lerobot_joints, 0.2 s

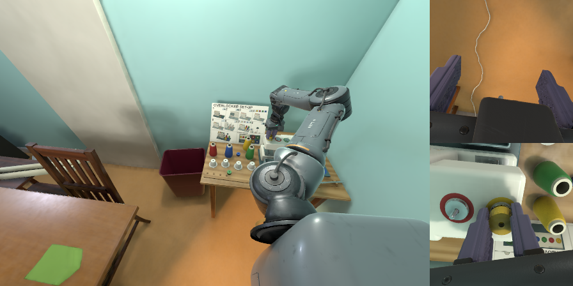R joints 69 134 -105 69 -66 24 106, -137 -788 200, 0 0 -100, 98 22 0, 25. L joints 15 -9 -29 82 -1 -99 32, 463 -7 9, 0 0 -100, 0 -100 0, 94. Torso joints 411. Base. Head -86 44. Camera 166 -82 798, 5 -72 -69, -100 -7 0
{"right_j1.pos": 68.8, "right_j2.pos": 134.2, "right_j3.pos": -105.4, "right_j4.pos": 69.4, "right_j5.pos": -65.8, "right_j6.pos": 24.2, "right_j7.pos": 105.8, "right_grip.pos": 27, "left_j1.pos": 15.1, "left_j2.pos": -9.0, "left_j3.pos": -29.4, "left_j4.pos": 81.8, "left_j5.pos": -1.2, "left_j6.pos": -99.4, "left_j7.pos": 31.8, "left_grip.pos": 100, "t1.pos": 410.8, "forward.pos": 0.0, "left.pos": 0.0, "turn_left.pos": 0.0, "pan.pos": -86.0, "tilt.pos": 43.8}

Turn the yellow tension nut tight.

{"right_j1.pos": 72.5, "right_j2.pos": 134.5, "right_j3.pos": -103.8, "right_j4.pos": 67.8, "right_j5.pos": -69.8, "right_j6.pos": 21.1, "right_j7.pos": 130.0, "right_grip.pos": 0, "left_j1.pos": 15.1, "left_j2.pos": -9.0, "left_j3.pos": -29.4, "left_j4.pos": 81.7, "left_j5.pos": -1.2, "left_j6.pos": -99.2, "left_j7.pos": 31.8, "left_grip.pos": 100, "t1.pos": 411.9, "forward.pos": 0.0, "left.pos": 0.1, "turn_left.pos": 0.0, "pan.pos": -86.0, "tilt.pos": 43.8}
